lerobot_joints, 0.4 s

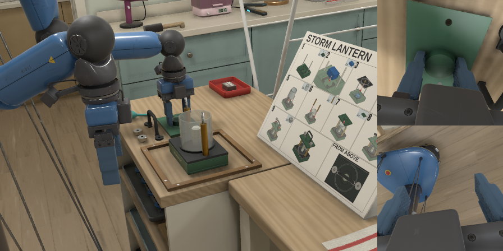R joints 27 -13 128 0 -114 -27, 312 -334 160, 1 0 -100, 0 -100 0, 94. L joints -8 4 85 0 -89 -67, 457 163 21, 0 0 -100, -97 -25 0, 43. Torso joints 841. Base. Camera 404 -1068 539, 6 91 -40, 99 -10 -8
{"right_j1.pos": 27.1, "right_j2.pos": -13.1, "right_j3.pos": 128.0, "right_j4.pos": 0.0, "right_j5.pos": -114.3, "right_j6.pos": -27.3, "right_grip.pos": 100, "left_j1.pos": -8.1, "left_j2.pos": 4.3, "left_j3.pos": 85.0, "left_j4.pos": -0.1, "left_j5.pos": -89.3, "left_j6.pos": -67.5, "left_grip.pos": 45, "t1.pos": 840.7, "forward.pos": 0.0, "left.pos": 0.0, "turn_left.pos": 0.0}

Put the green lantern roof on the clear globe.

{"right_j1.pos": 27.2, "right_j2.pos": -13.1, "right_j3.pos": 128.0, "right_j4.pos": 0.1, "right_j5.pos": -114.3, "right_j6.pos": -27.3, "right_grip.pos": 100, "left_j1.pos": -8.1, "left_j2.pos": 4.1, "left_j3.pos": 86.6, "left_j4.pos": -0.1, "left_j5.pos": -90.6, "left_j6.pos": -67.5, "left_grip.pos": 32, "t1.pos": 840.7, "forward.pos": 0.0, "left.pos": -0.1, "turn_left.pos": 0.0}
